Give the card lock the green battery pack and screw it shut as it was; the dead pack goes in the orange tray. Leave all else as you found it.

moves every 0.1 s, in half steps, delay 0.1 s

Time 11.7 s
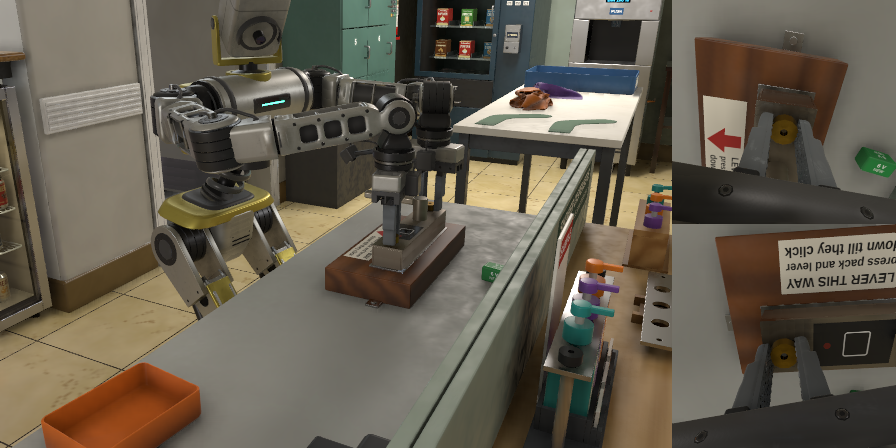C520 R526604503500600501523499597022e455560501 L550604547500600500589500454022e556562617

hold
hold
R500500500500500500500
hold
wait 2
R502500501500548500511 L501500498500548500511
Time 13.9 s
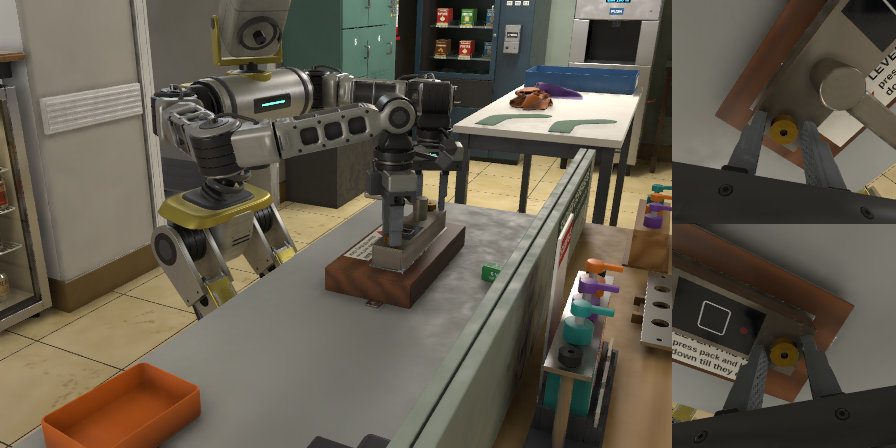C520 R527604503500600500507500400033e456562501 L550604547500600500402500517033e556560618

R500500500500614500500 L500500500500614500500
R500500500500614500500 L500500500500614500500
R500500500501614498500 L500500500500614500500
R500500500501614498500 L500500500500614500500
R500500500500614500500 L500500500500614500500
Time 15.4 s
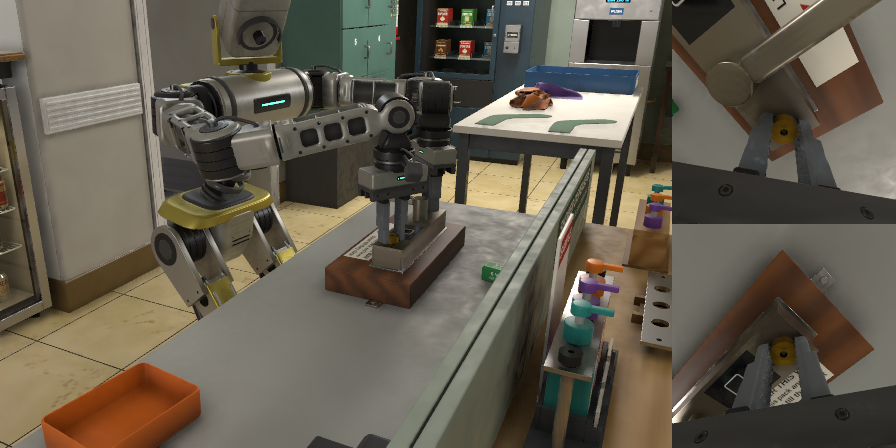C520 R526604503500600500418500442022e456563501 L550604547500600500464500593022e556559618

R503500499500386500500 L500500500500386500500
R502500501500386500500 L500500500500386500500
R502500501498386499500 L500500500500386500500
R502500501498386499500 L500500500500386500500
R502500501498384499500 L500500500500386500500
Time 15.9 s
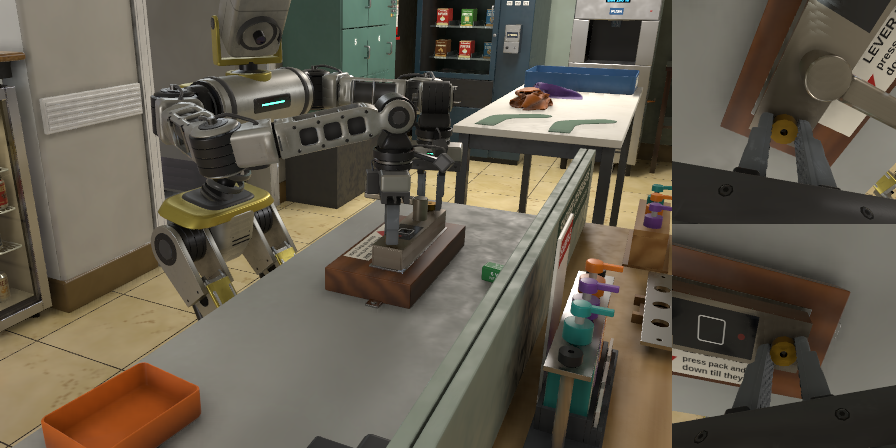C520 R526604503500600501509501400022e455562501 L550604547500600500401500516022e556559618

R502500501500384500500 L500500500500386500500
R502500501500386500500 L500500500500386500500e500508500
R501500503498386499500 L500500500500386500500
R501500503498386499500 L500500500498386499500
R501500503500386500500 L500500500498386499500
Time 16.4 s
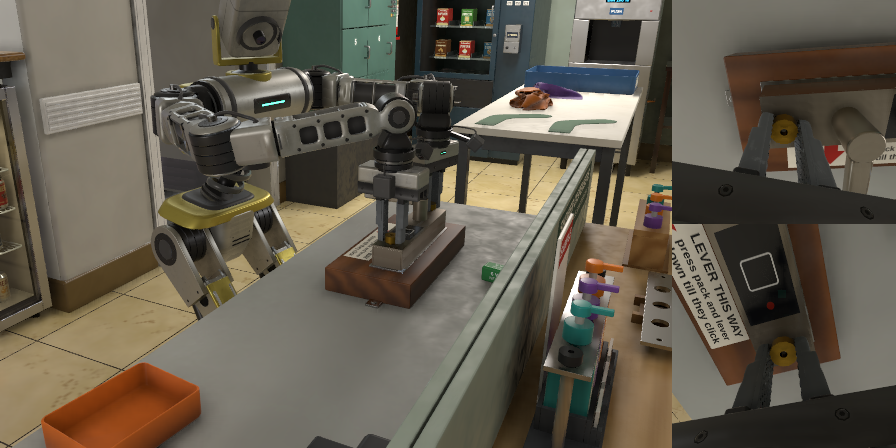C520 R526604503500600500591500458022e455561501 L550604547500600500437500422022e556560618

R501500503500386500500 L500500500500386500500
R501500503500384500500 L500500500500386500500
R501500503500384500500 L500500500500386500500
R501500503498386499500 L500500500500384500500
R499500502498386499500 L500500500500384500500
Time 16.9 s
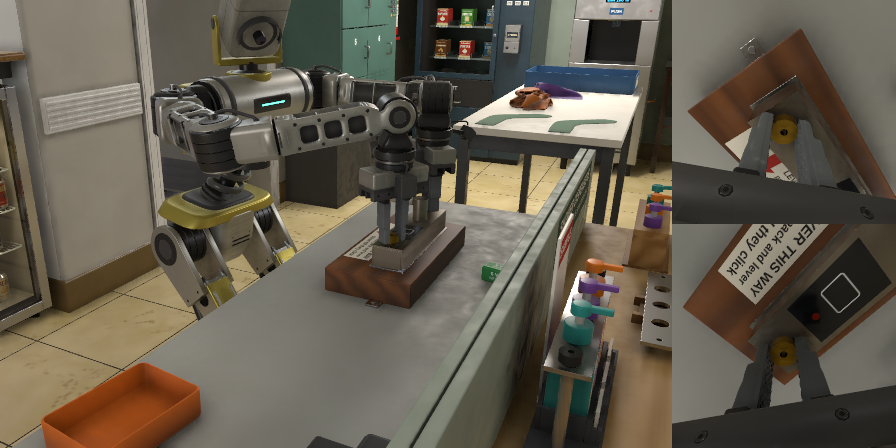C520 R527604503500600501582499558022e455560501 L550604547500600500536500407022e556561618

R499500502500386500500 L500500500500386500500
R499500502499394502500 L500500500500394500500
R499500502499432502500 L500500500500432500500
hold
L500500500500496500500
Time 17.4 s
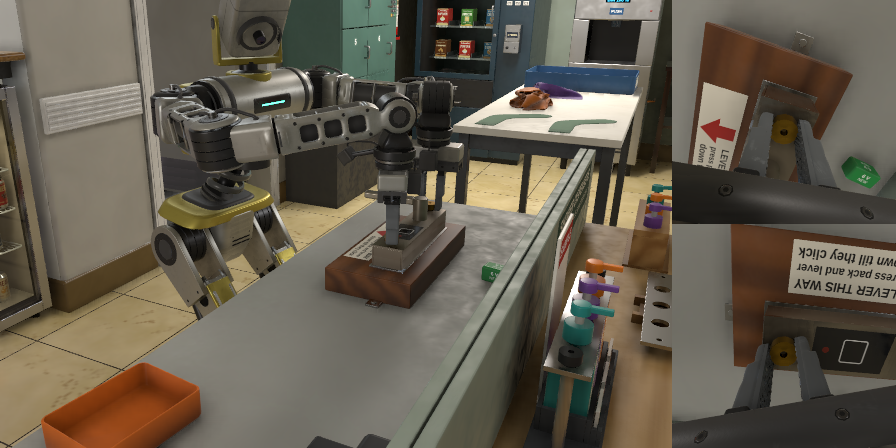C520 R527604503501600501514499599022e455560501 L550604547500600500593500463022e556561618

hold
R499500502500508500511 L500500500500508500511
R499500502500546500500 L500500500500546500500
R498500499499588502500 L500500500500588500500
R498500499499610502500 L500500500500610500500
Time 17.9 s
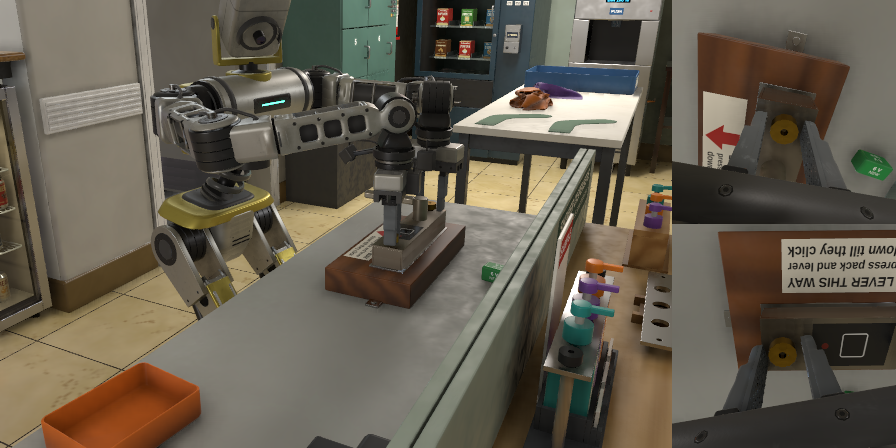C520 R527604503501600501535499594033e455560501 L550604547500600500582500443033e556561618

R500500500500614500500 L500500500500614500500
R500500500501614498500 L500500500500614500500
R500500500501614498500 L500500500500614500500
R500500500500614500500 L500500500500614500500
R500500500500614500500 L500498500500614500500
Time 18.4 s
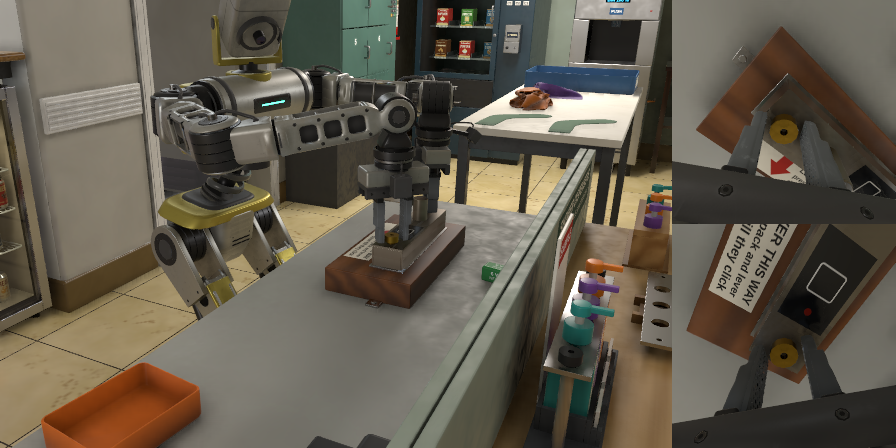C520 R526604503500600500599500517033e455561501 L550604547500600500493500400033e556560618

R500502500500614500500 L500498500500614500500
R500502500500614500500 L500500500500614500500
R500500500500614500500 L500500500500614500500
R500500500501614498500 L500500500500614500500
R500500500501614498500 L500500500500614500500
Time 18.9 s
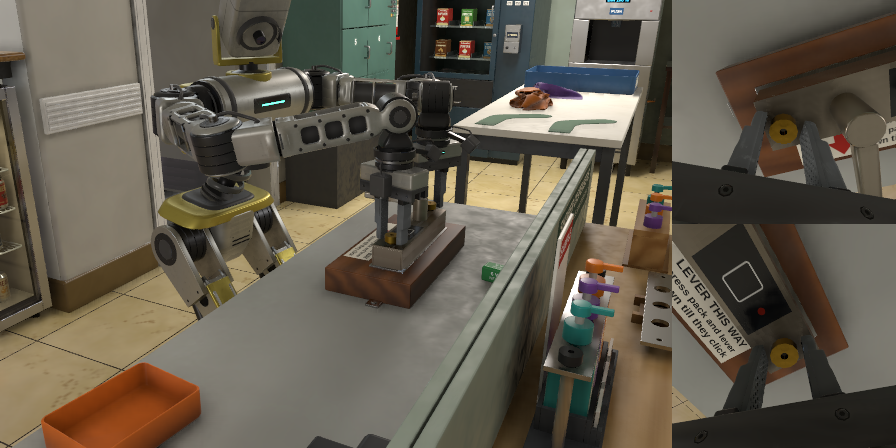C520 R527604503500600500564500423033e456561501 L550604547500600500410500457033e556559618

R500500500500614500500 L500500500500614500500
R500498500500614500500 L500500500500614500500
R500500500501614498500 L500500500500614500500
R500500500501614498500 L500500500500614500500
R500500500500614500500 L500500500500614500500
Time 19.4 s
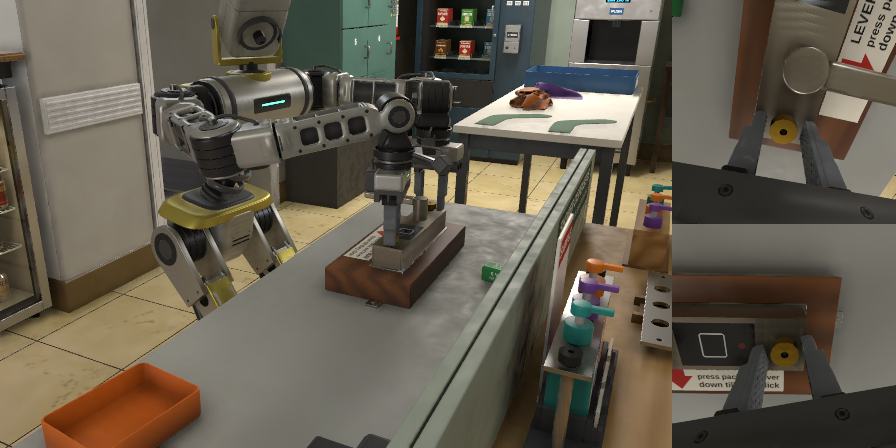C520 R526604503501600500466500406033e456562501 L550604547500600500417500556033e556559618

R500500500500614500500 L500500500500614500500
R500500500500614500500 L500500500500614500500
R500500500502614501500 L500500500500614500500
R502500501502614501500 L500500500500614500500
R500500500500614500500 L500500500500614500500
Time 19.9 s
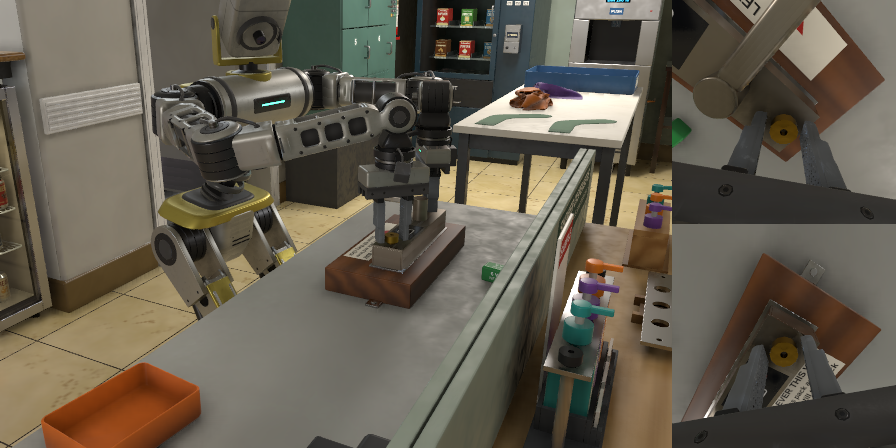C520 R527604503500600501402500483033e456564502 L550604547500600500507500600033e556558618

R500500500500598500480 L500500500501598498480
R500500500500522500500 L500500500501520498500
R500500500500438500500 L500500500500438500500
R500500500500394500500 L500500500500396500500
R500500500500386500500 L500500500500386500500
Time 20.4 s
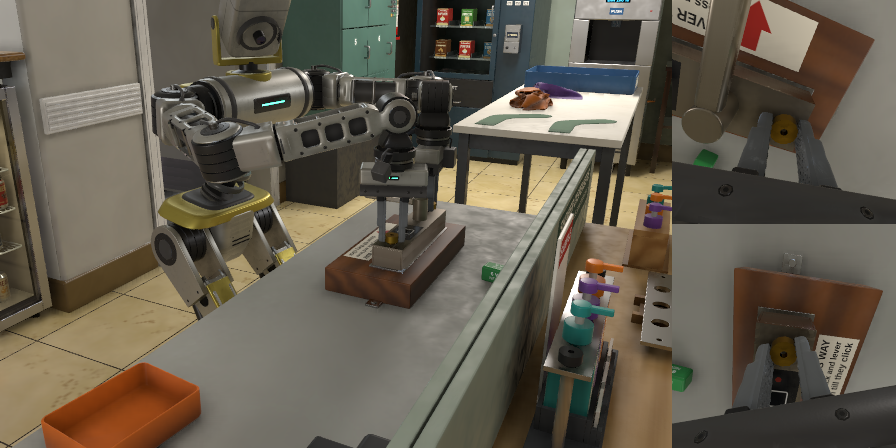C520 R527604503500600500400500501022e456564502 L550604547500600500526500597023e556558618

R500500500500386500500 L500500500499386502500
R500500500500386500500 L500500500499386502500
R500500500500386500500 L500500500500386500500
R502500501500386500500 L500500500500386500500
R502500501498386499500 L500500500500386500500
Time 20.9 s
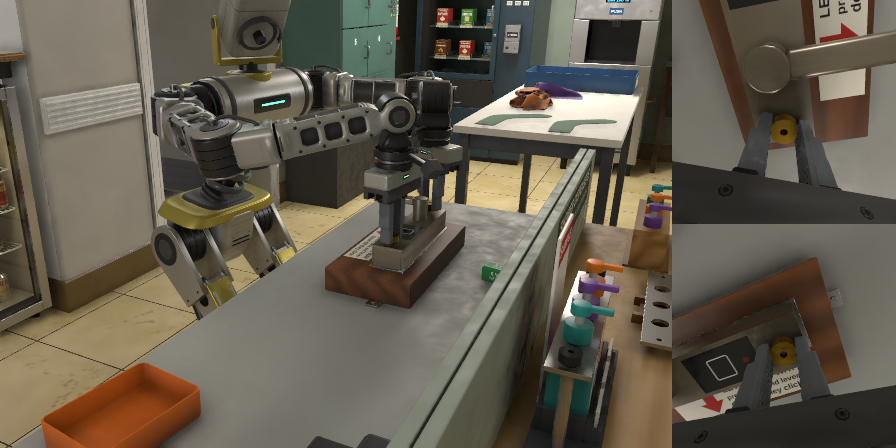C520 R526603503500600501449500414022e456563501 L550604547500600500429500571023e556558618

R502500501498384499500 L500500500500384500500
R502500501500384500500 L500500500498386499500e501510498
R502500501500386500500 L500500500498386499500
R502500501500386500500 L500500500500386500500
R502500501500386500500 L500500500500386500500
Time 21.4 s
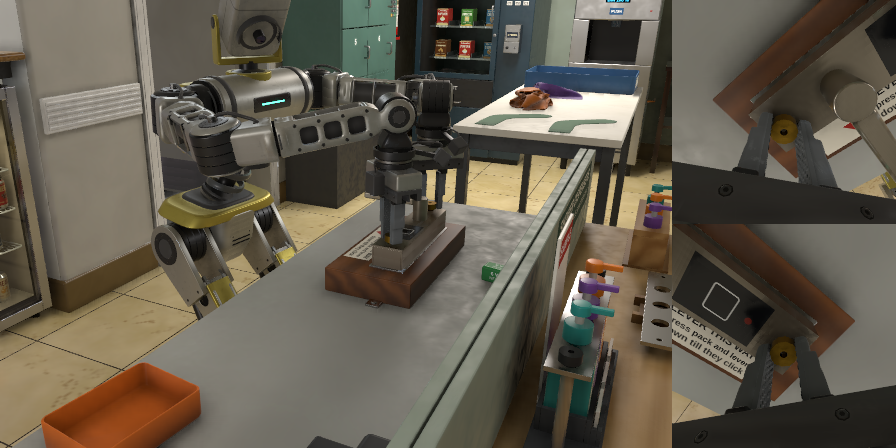C520 R526603503500600501549500413022e455562501 L550604547500600500403500474023e556560618

R501500503500386500500 L500500500500386500500
R501500503498386499500 L500500500500386500500
R501500503498386499500 L500500500500386500500
R501500503500384500500 L500500500500386500500
R501500503500384500500 L500500500500386500500
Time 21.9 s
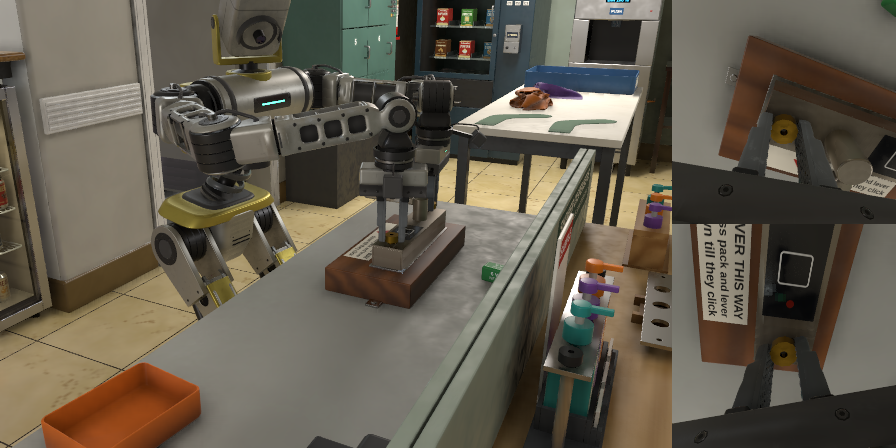C520 R527603503500600500600500498022e455561501 L550604547500600500474500403023e556560618

R501500503500386500500 L500500500500386500500
R501500503500386500500 L500500500500386500500
R499500502500386500500 L500500500500386500500
R499500502500386500500 L500500500500386500500
R499500502499394502500 L500500500500392500500
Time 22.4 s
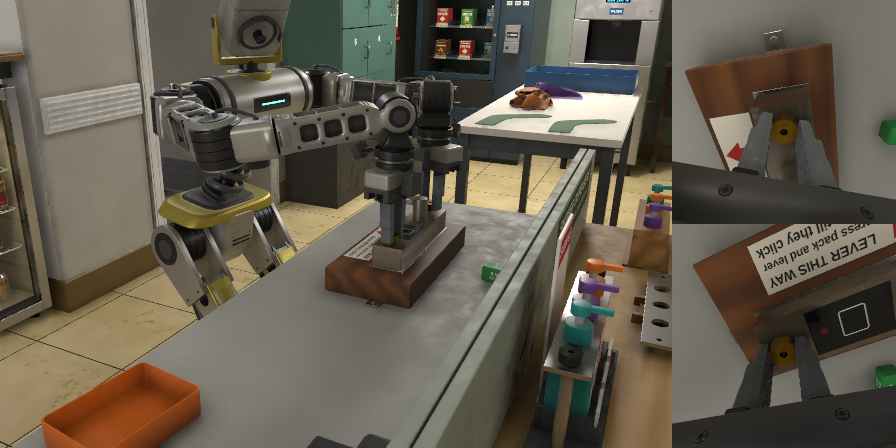C520 R527603503500600501552499586022e455560501 L550604547499600500570501429023e556561618

R499500502499432502500 L500500500500432500500
R499500502500474500500 L500500500501474498500
hold
hold
R499500502500546500511 L500500500498546499510
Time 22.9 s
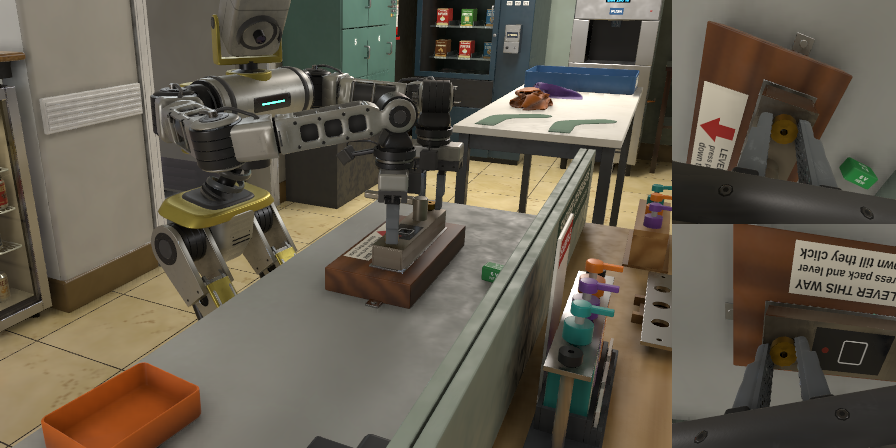C520 R527603503500600501513499599022e455560501 L550604547500600501593500463023e556561617

R499500502500594500500 L500500500500594500500
R500500500500614500500 L500500500500614500500
R500502500500614500500 L501500498500614500500
R500500500500614500500 L500500500500614500500
R500500500500614500500 L500500500500614500500
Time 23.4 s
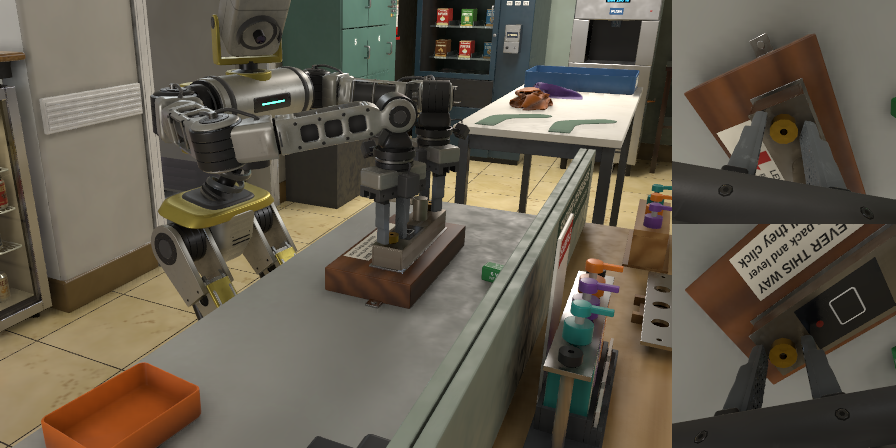C520 R527604503500600500583500555033e456560501 L550604547500600500534500406033e556561618

R500500500500614500500 L500500500500614500500
R500500500501614498500 L500500500500614500500
R500500500501614498500 L500500500500614500500
R498500499500614500500 L500500500500614500500
R500500500500614500500 L500500500500614500500
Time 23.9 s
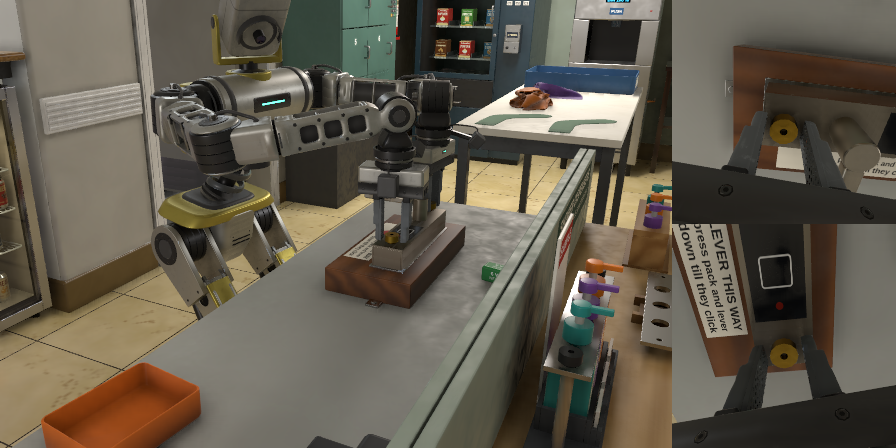C520 R527603503500600500590500456033e455561501 L550604547500600500435500424033e556560618

R500500500500614500500 L500500500500614500500
R500500500500614500500 L500500500500614500500
R500500500500614500500 L500500500500614500500
R500500500501614498500 L500500500500614500500
R500500500501614498500 L500500500500614500500
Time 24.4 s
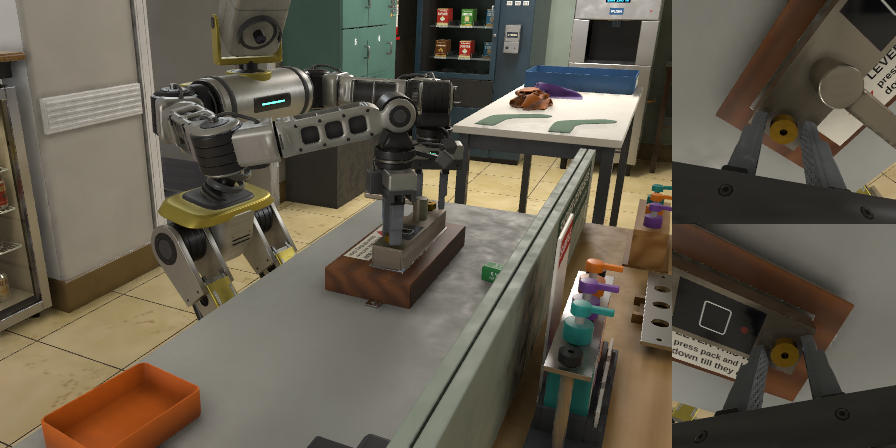C520 R527603503500600500507500400033e456562501 L550604547500600500402500518033e556559618

R500500500500614500500 L500500500500614500500
R500500500500614500500 L500500500500614500500
R500500500500614500500 L500500500500614500500
R500500500500614500500 L500500500500614500500
R500500500500614500500 L500500500500614500500
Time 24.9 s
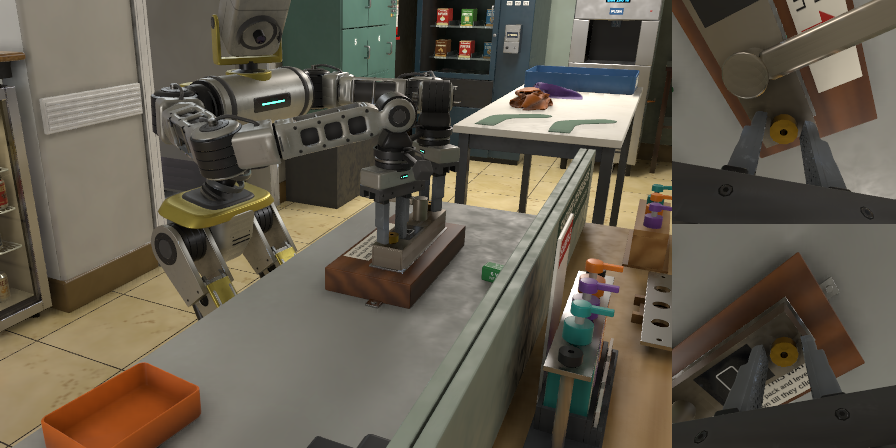C520 R526603503500600500417500444033e456563501 L550604547500600500466500594033e556558618

R500500500500614500500 L500500500500614500500
R500500500501614498500 L500500500501614498500
R500500500501598498480 L500500500501598498480
R500500500500520500500 L500500500500520500500
R500500500499438502500 L500500500500436500500
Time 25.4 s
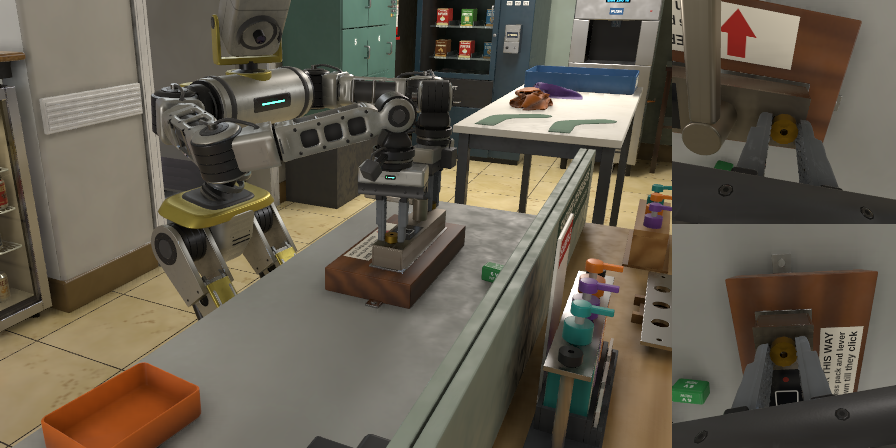C520 R527603503501600500406500533023e456564502 L550604547500600500555500584024e556558618

R500500500500394500500 L500500500500394500500
R500500500500386500500 L500500500500386500500
R500500500500386500500 L500500500499386502500
R500500500500386500500 L500500500499386502500
R500500500500386500500 L500500500500386500500
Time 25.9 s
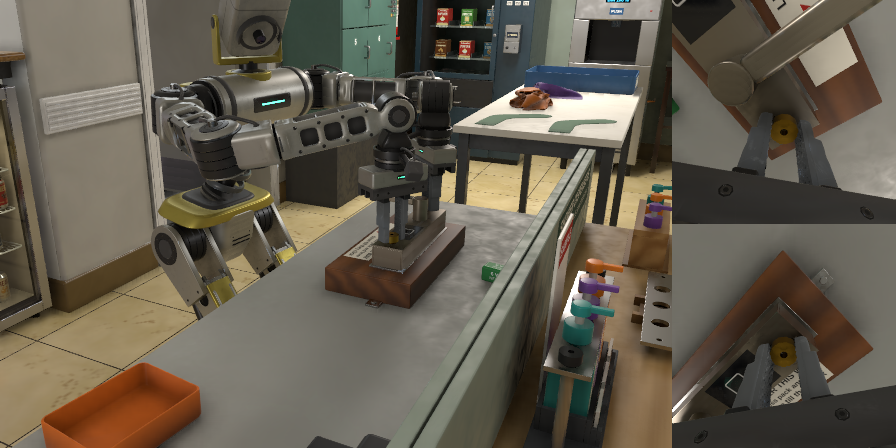C520 R526603503500600500418501442022e456563501 L550604547500600500464500593023e556558618

R500500500500386500500 L500500500500386500500
R502500501497386501500 L500500500500386500500
R502500501498386499500 L500500500498386499500
R502500501500386500500 L500500500498386499500e501510498
R502500501500386500500 L500500500500386500500
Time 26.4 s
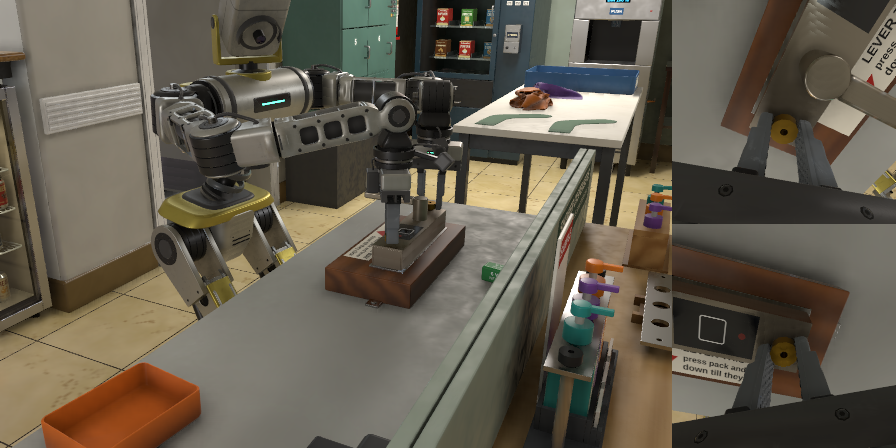C520 R526603503500600500509500400022e456562501 L550604547500600500401500515023e556558618

R502500501500384500500 L500500500500386500500
R502500501500384500500 L500500500500386500500
R502500501500386500500 L500500500500386500500
R501500503500386500500 L500500500500386500500
R501500503498386499500 L500500500500386500500
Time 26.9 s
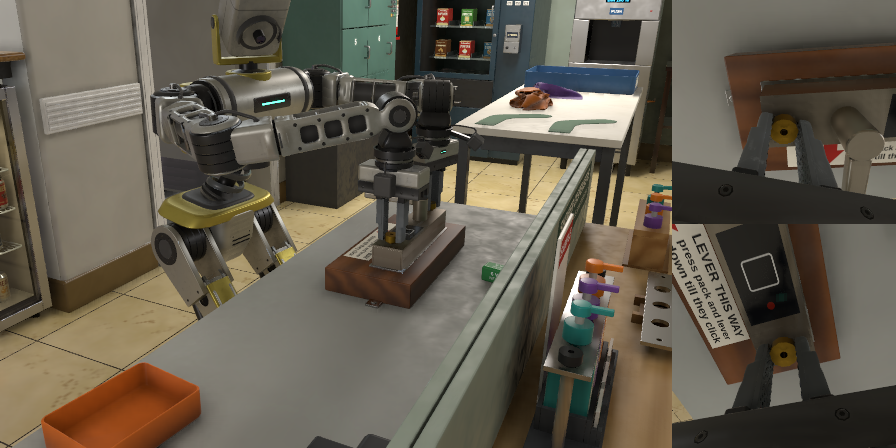C520 R526603503500600501591500458022e456561501 L550604547500600500437500422023e556560618

R501500503498386499500 L500500500500386500500
R501500503500386500500 L500500500500386500500
R501500503500386500500 L500500500500386500500
R501500503500386500500 L500500500500386500500
R499500502500386500500 L500500500500386500500
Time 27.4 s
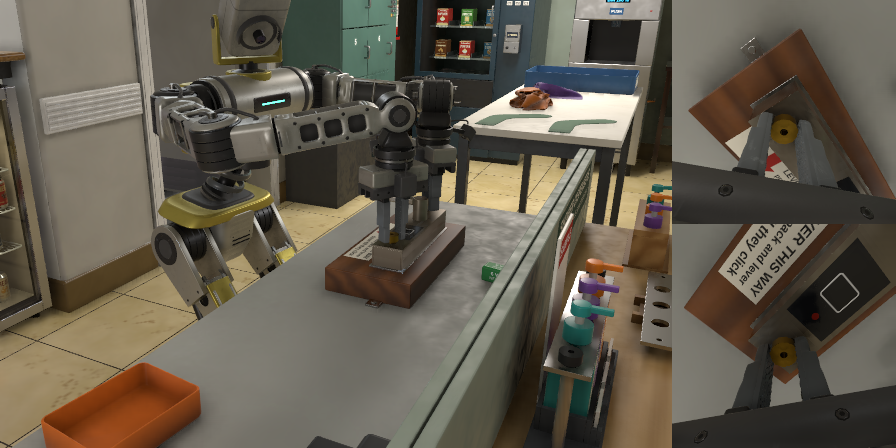C520 R527603503500600500582500557022e455560501 L550604547500600500536500407023e556561618

R499500502500384500500 L500500500500386500500
R499500502499392502500 L500500500500392500500
R499500502500432500500 L500500500500432500500
R499500502500474500500 L500500500500474500500
hold
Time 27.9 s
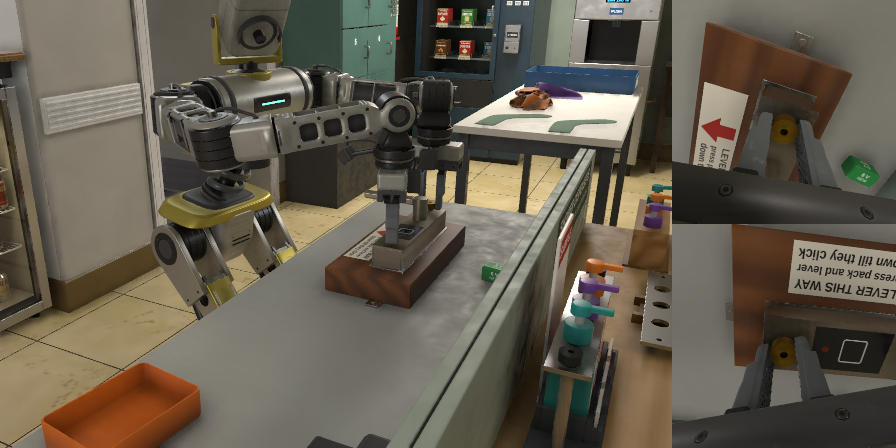C520 R527603503501600500514499599022e455560501 L550604547500600500593500463023e556561618

hold
R499500502500548500511 L500500500500548500510
R499500502500594500500 L500500500500594500500
R499500502500614500500 L500500500500612500500
R500500500500614500500 L500500500500612500500
